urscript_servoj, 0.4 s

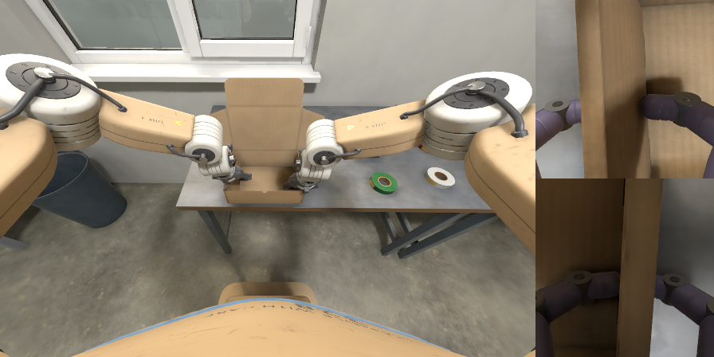R joints 95 5 -120 88 -58 -17 -98, 468 -111 3, 36 0 -93, 2 -100 1, 4, tips 0 -9 129, 0 11 130. L joints 100 5 -125 89 -52 -20 -97, 499 121 21, 46 -1 -89, -2 -100 0, 25, tips 0 19 127, 0 -22 127. Torso joints 434. Base. Head 0 52. Camera 100 1 536, 62 0 -79, 0 -100 0
servoj([1.6652, 0.0866, -2.0875, 1.5310, -1.0189, -0.2931, -1.7157]) # right
rq_move(247) # right
set_thumb([0.000, -0.009, 0.129]) # right
set_index([0.000, 0.011, 0.130]) # right
servoj([1.7374, 0.0911, -2.1806, 1.5560, -0.9145, -0.3415, -1.6979]) # left
rq_move(205) # left
set_thumb([0.000, 0.019, 0.127]) # left
set_index([0.000, -0.022, 0.127]) # left
set_torso([0.434])
set_base([0.000, 0.000, 0.0000])
set_head([-0.0014, 0.9068])

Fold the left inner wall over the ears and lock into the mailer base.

servoj([1.6390, 0.0802, -2.1079, 1.5273, -0.9919, -0.3397, -1.7176]) # right
rq_move(255) # right
set_thumb([0.000, 0.003, 0.120]) # right
set_index([0.000, -0.012, 0.114]) # right
servoj([1.7201, 0.0980, -2.1920, 1.5456, -0.8973, -0.3453, -1.7116]) # left
rq_move(236) # left
set_thumb([0.000, 0.013, 0.125]) # left
set_index([0.000, -0.007, 0.123]) # left
set_torso([0.433])
set_base([0.000, 0.000, 0.0002])
set_head([-0.0010, 0.9038])
